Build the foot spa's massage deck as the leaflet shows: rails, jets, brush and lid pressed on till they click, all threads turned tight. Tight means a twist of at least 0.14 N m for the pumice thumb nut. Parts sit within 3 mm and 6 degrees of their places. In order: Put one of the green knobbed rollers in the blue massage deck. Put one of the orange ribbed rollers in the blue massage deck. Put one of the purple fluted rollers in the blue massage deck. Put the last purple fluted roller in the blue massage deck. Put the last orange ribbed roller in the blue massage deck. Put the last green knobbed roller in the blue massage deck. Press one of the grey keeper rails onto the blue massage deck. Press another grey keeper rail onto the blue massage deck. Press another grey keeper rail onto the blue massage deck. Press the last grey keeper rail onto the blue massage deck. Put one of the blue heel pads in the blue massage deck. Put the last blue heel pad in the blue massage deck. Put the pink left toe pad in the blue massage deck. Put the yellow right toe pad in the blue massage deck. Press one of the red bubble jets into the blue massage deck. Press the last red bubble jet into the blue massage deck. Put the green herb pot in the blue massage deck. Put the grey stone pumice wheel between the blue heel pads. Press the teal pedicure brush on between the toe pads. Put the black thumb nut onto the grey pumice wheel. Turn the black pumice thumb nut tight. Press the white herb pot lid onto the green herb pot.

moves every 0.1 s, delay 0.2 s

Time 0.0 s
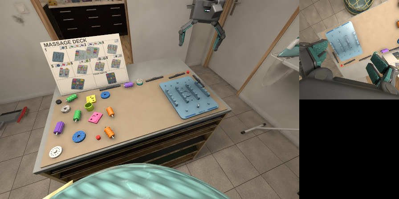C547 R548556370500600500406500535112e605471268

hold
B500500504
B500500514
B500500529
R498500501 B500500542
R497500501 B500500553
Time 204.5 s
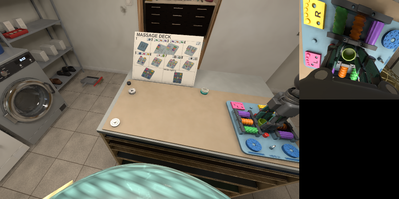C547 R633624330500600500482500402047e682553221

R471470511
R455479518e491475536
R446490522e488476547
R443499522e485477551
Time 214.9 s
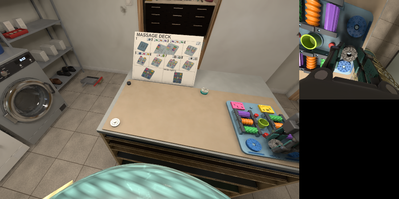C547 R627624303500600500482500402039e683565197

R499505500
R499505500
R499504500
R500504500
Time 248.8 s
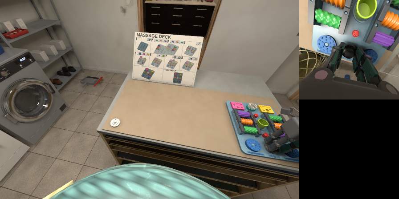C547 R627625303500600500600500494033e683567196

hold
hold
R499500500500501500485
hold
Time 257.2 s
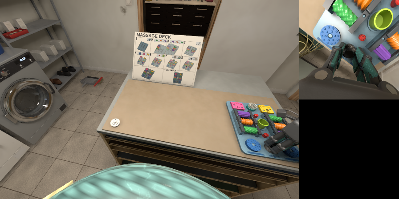C547 R627625303500600500597500526024e683567196

R499500500500503500500
R499500500500520500494
R500500500500539500500
R500500500500549500500
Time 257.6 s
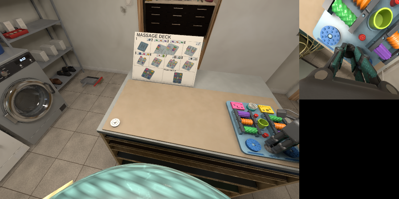C547 R627625303500600500598500520024e683567196

R499500500501551500500
R499500501501551501500
R499500501501550501500
R499500501500550501500
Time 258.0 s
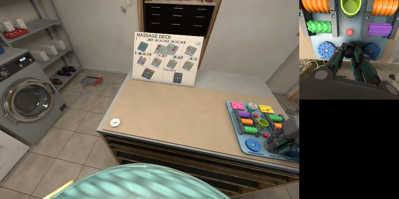C547 R627625303500600500586500449024e683567196

R499500501501550501500
R499500500501550501500
R500499500501551501500e500505498
R499499501501551501500
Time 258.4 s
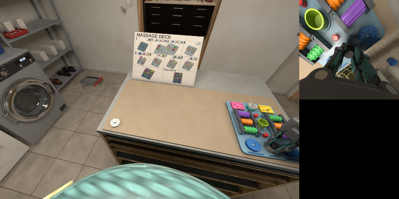C547 R627625303500600500527500404024e683566197

R499499501501551501500
R499499501501550500500
R499499501501550500500
R500499501501551501500
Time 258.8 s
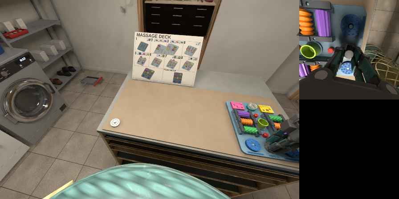C547 R627625303500600500452500412024e683566197

R500499501501551500500
R500499501501551500500
R500499501501551500500
R500499501501550500500
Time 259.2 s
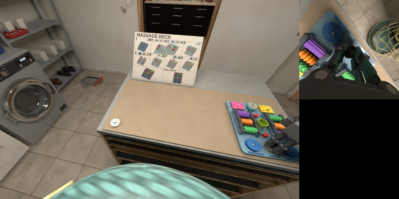C547 R627625303500600500404500471024e683566197

R500499501501551500500e500503500
R500499501501551500500
R500499501501550500500
R500499501501550500500
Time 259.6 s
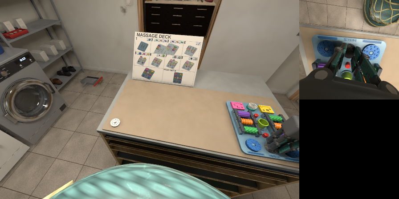C547 R627625303500600500411500546024e683565197

R500499501501551500500
R500499501501551500500
R500499501502550500500
R500499501502550500500
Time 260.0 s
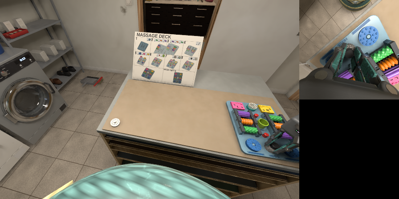C547 R627625303500600499469501595024e683565197

R500499500501551500500
R500499501501551500500e501504498
R500499501501539500500
R500499501501519500500
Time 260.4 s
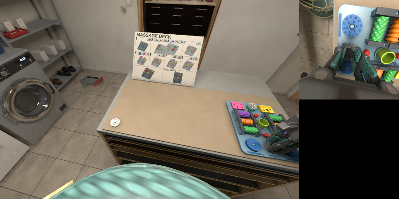C547 R627625303500600499544500590024e683564197

hold
hold
R500499500501499500510
R500499500501499500509
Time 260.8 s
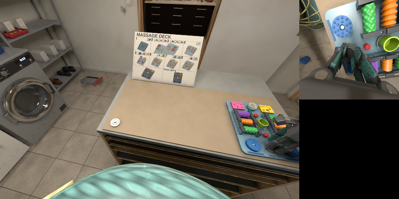C547 R627625303500600499566500575024e683565197

hold
hold
R499499501500497500500
R499499501500479500500
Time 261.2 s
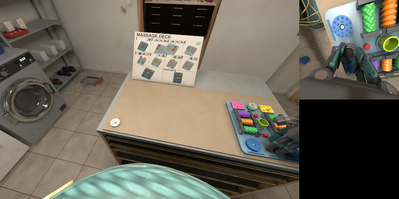C547 R627625303500600500566500575033e683566196

R499500500500460499500
R499500500500452499500
R499499500500450500500
R500499500499450500500
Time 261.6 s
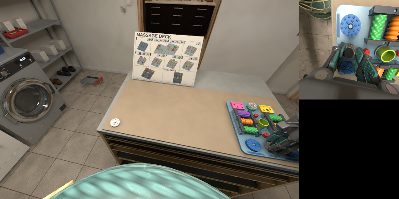C547 R627625303500600500531499595033e683565196

R500500500500450499500
R499500500500450499500
R499500500500451499500
R499500500499451499500
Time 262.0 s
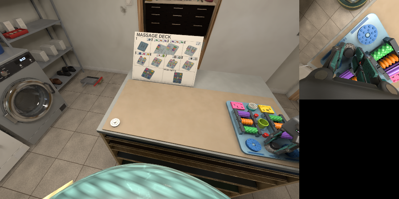C547 R627625303500600501456499590033e683565196

R499500500499450499500e501503501
R500499500500450500500
R500500500500450500500
R500499500500451499500
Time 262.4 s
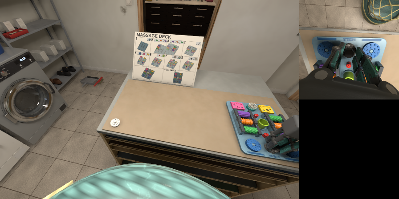C547 R627625303500600500406500534033e683566196

R499499500500451499500
R499500500500450499500
R499500500500450499500
R499500500499450499500
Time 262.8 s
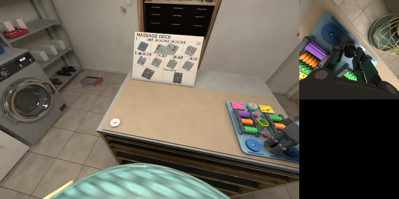C547 R627625303500600501412500452033e683566196

R499500500499450499500
R500499500500450500500
R500499500500451500500e500503499
R500500500500451499500
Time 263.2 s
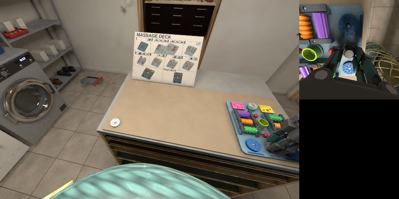C547 R627625303500600500461500408033e683566196

R499500501500450499500
R499499501500450499500
R499499500500450499500
R499500500499451499500
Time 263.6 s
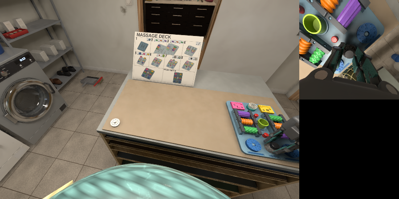C547 R627625303500600501535501406033e683566196

R500500500499450500500e501503499
R500500500500450500500
R500500499500451499500
R499499500500451499500
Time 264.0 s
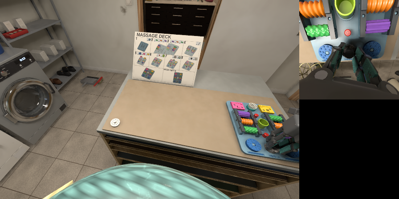C547 R627625303500600500590501457033e683566196

R499499501499455499500
R499500500499473500500
R499500500500491500500
hold
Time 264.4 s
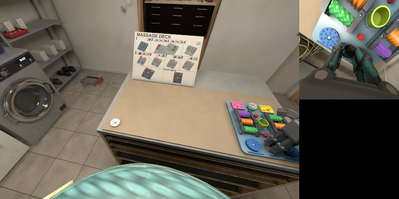C547 R627625303500600500597500523033e683566197

hold
R500500500500500500486
hold
hold
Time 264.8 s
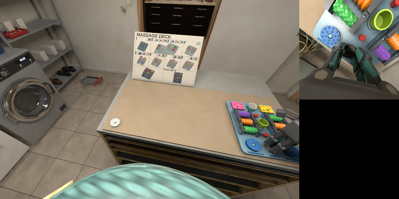C547 R627625303500600500597500526031e683566196

hold
R499499500500505500500
R499499500500524500494
R499499500500542500500
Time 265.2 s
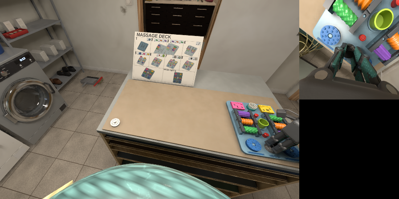C547 R627625303500600500597500523024e683566196

R499499500501549501500
R499499500501550501500e500504499
R499499500500551501500
R499499500500551501500
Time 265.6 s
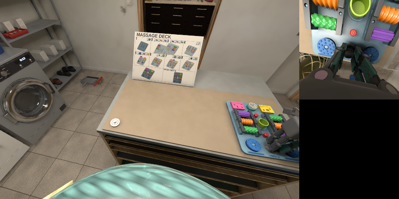C547 R627625303500600501593500464023e683566196

R499499500501551501500
R499499500501551501500
R499499500501550501500
R499499500501551501500
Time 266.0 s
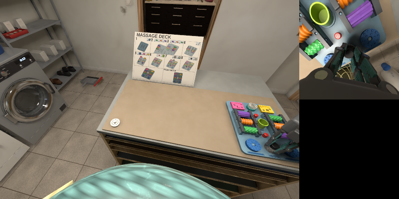C547 R627625303500600500541500409023e683566196

R499499501501551501500
R499499501501550500500
R499499501501550500500
R499499501501551501500e500504499
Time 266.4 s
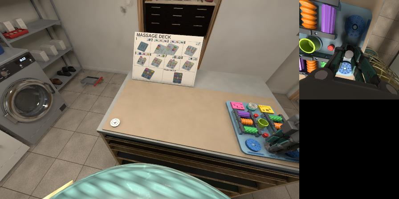C547 R627625303500600500466500406023e683566196

R499499501501551501500
R499499501501551500500
R499499501501550500500
R499499501501550501500
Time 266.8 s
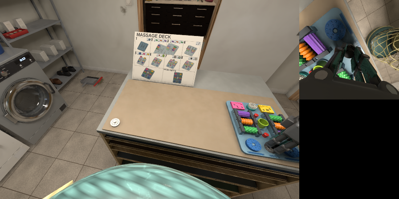C547 R627625303500600500410500457023e683566196

R499499501501551501500
R499499501501551501500
R499499501501550501500
R499499501501550501500
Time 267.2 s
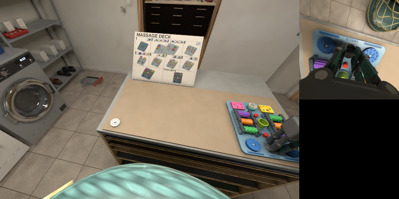C547 R627625303500600500409500541023e683565196

R499499501501551501500e500503500
R499499501501551501500
R500499501501551501500
R500499501502550501500
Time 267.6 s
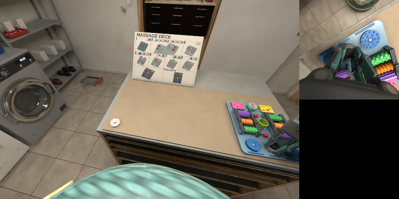C547 R627625303500600500454501589023e683565197

R500498501502550500500
R500498500501551500500
R499498501501551500500
R499498501501535500500
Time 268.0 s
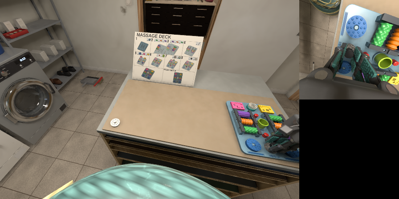C547 R627625303500600500529500596023e683565197

R499498500501514500500
R500498500501503500500
hold
R499498500501500500510
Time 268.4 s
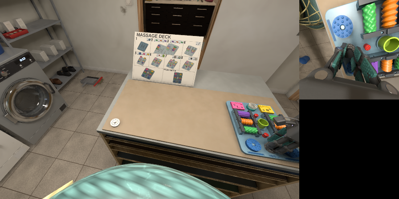C547 R627625303500600500565500576023e683564197

hold
hold
R500500500
hold
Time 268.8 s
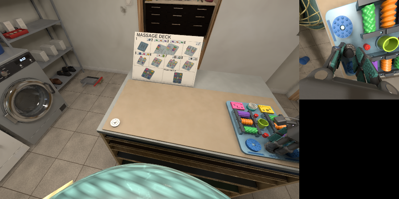C547 R627625303500600501566500575033e683565196

R499500500500485500500
R499500500500464499500e500504502
R499500500499453499500
R500500500499450499500
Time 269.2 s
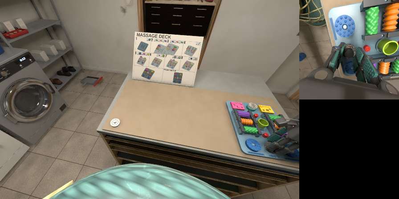C547 R627625303500600501544499590033e683566196

R500499501500450499500
R499500500500450500500
R499500500499450500500
R500500500500450499500
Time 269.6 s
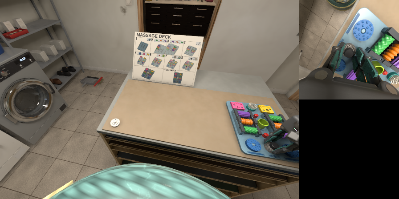C547 R627625303500600501479499598033e683566196

R499499500500450499500
R499499500500450499500
R499499501500450499500
R500500500499450499500e501504500
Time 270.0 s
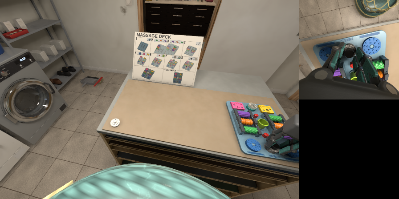C547 R627625303500600501417500556033e683566196

R500500500499450499500
R500500500500451500500
R499499500500451500500
R499500500500450499500
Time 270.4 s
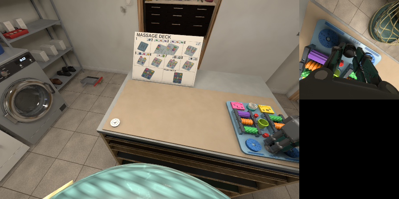C547 R627625303500600501402500483033e683566196

R499500500500450499500
R499499500499450499500
R500499500500450499500
R500500500500450499500
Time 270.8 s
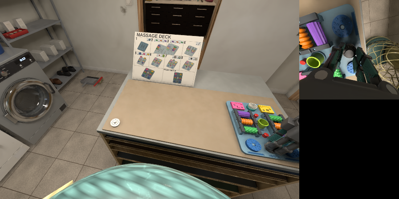C547 R627625303500600501441501420033e683566196

R499500500500450499500
R499500500499450500500
R499500500499451500500e500502502
R499499500500465499500
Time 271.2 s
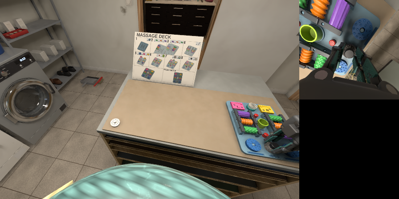C547 R627625303500600501513501401033e683566196

R500499500
R500500500500498500500
hold
R499500500500500500485
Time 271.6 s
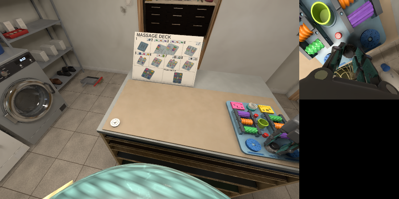C547 R627625303500600501551501414033e683567196

hold
hold
hold
R500499500500501500500
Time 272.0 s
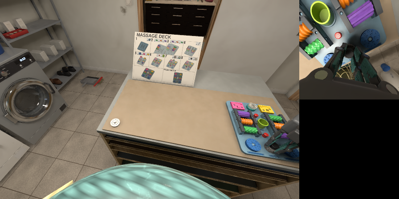C547 R627625303500600501551501414023e683567196

R500499500500515500494
R500499500500535500500
R499499500500547501500
R499499501501550501500
R499499500501550501500
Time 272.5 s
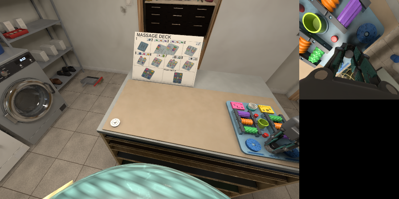C547 R627625303500600500519500402023e683566196

R500499500501549500500
R500499500500549500500e501503499
R500499500501550501500
R499499500501550500500
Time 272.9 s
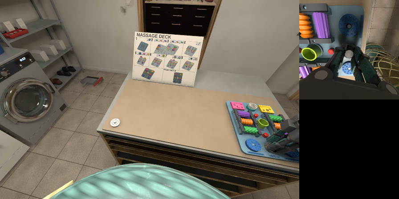C547 R627625303500600500446500416023e683566196

R500499500500550500500
R500499500500550501500
R500499500501550501500
R500499500501550501500
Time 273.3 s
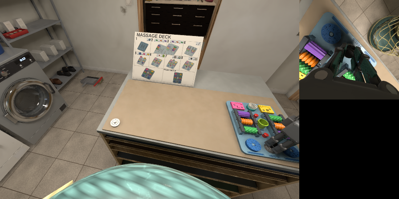C547 R627625303500600500403500477023e683566196

R500499500500549501500
R500499500500549501500
R500499500500550501500
R500499500501550501500e499502501
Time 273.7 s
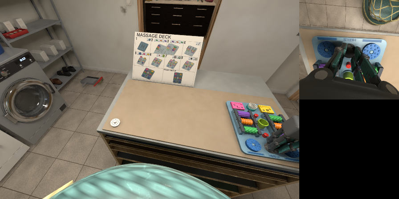C547 R627625303500600500413500550023e683566196

R500499500501550501500
R500499500501550501500
R500499500501550501500
R500499500501550500500
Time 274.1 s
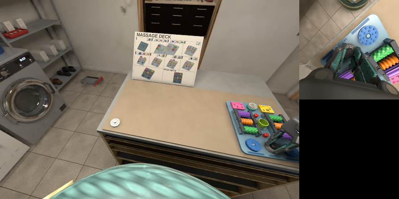C547 R627625303500600500481500598023e683565196

R499499500501550500500
R500499500501549500500e500503499
R500498500501536500500
R500498500501517500500
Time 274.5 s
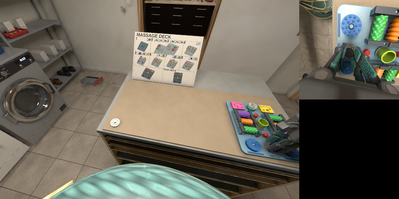C547 R627625303500600500554500584023e683565197

hold
hold
R499500500500500500500
hold
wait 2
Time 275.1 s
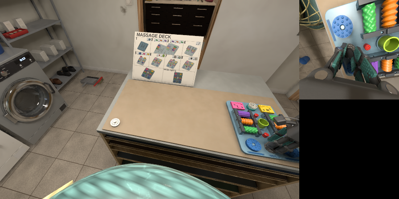C547 R627625303500600500566500575023e683565197

hold
R499500500500500500510
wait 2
R500499500
R500499500500488500500
R499499500500468500500
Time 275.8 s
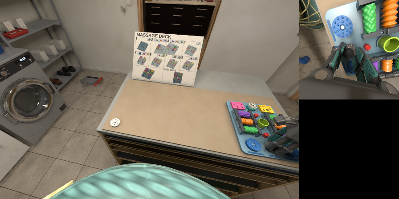C547 R627625303500600500566500575033e683565196

R499500500500455500500
R500500500500451499500
R500500500500451499500
R499499500499451500500
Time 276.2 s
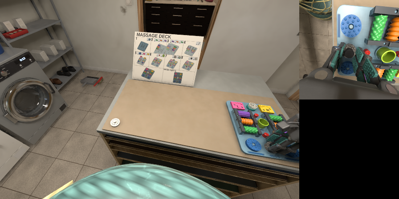C547 R627625303500600500521500598033e683565196

R499499500499451500500
R499500500500450500500
R499500500500450500500e500503501
R500499500500450499500
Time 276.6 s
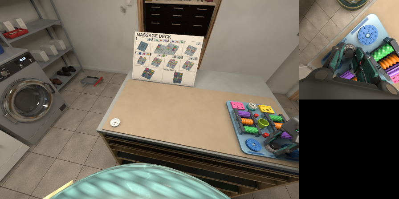C547 R627625303500600500457500590033e683565196

R500500501500451499500
R499499500500451500500
R499499500500451500500
R500500500500458500500
